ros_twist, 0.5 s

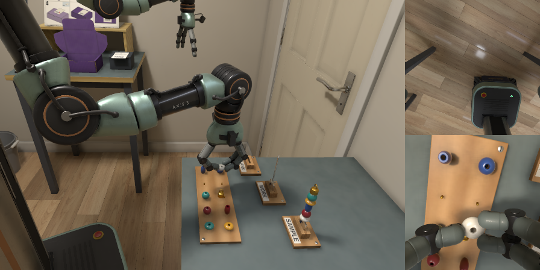R 468 -385 65, 1 1 -100, 99 -17 0, 11, tips 0 -16 129, 12 13 131, -12 11 130. L 656 237 208, 0 0 -100, 0 -100 0, 126, tips 0 75 145, 12 -74 147, -12 -74 147. Base. Camera 154 -836 502, 42 74 -52, 88 -46 4

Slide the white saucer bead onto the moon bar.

right_twist: {linear: {x: 0.151, y: -0.116, z: 0.135}, angular: {x: 0.00, y: 0.00, z: 0.00}}
right_gripper: {position: 0.000}
right_thumb: {thumb_x: 0.000, thumb_y: 0.000, thumb_z: 0.000}
right_index: {index_x: 0.000, index_y: 0.000, index_z: 0.000}
right_middle: {middle_x: 0.000, middle_y: 0.000, middle_z: 0.000}
left_twist: {linear: {x: 0.001, y: 0.000, z: 0.000}, angular: {x: 0.00, y: 0.00, z: 0.00}}
left_gripper: {position: 0.126}
left_thumb: {thumb_x: 0.000, thumb_y: 0.000, thumb_z: 0.000}
left_index: {index_x: 0.000, index_y: 0.000, index_z: 0.000}
left_middle: {middle_x: 0.000, middle_y: 0.000, middle_z: 0.000}
cmd_vel: {linear: {x: 0.000, y: 0.000}, angular: {z: 0.000}}
